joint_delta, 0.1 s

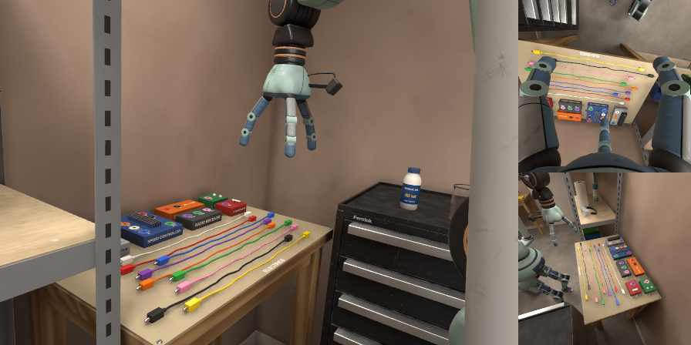R joints 4 -1 102 1 71 -94, 392 -21 287, 0 0 -100, 0 100 0, 142, tips 0 -82 147, 71 41 147, -71 41 147. Torso joints 269. Base. Camera -121 420 356, 78 -60 -19, -59 -80 8

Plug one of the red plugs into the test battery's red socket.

R501504497501501498500 B522483527
